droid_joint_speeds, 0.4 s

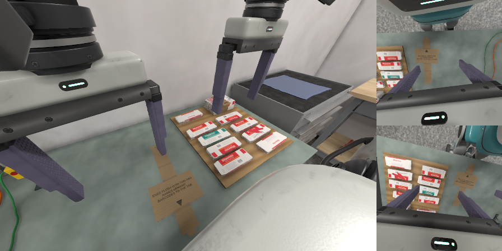R joints 1 121 32 114 -46 102 -139, 304 -330 1152, 1 2 -100, 5 100 2, 128. L joints 123 8 -82 97 -55 97 -86, 303 -35 1121, 0 0 -100, 0 100 0, 128. Torso joints 335. Base. Camera 139 -51 1314, 62 -46 -64, -59 -81 0

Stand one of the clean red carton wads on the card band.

[0.33, -0.14, -0.40, -0.13, -0.07, -0.02, 0.11, 0.00, 0.00, 0.00, 0.00, 0.00, 0.00, 0.00, 0.00, 0.00, 0.000, 0.000, 0.000, 0.000]
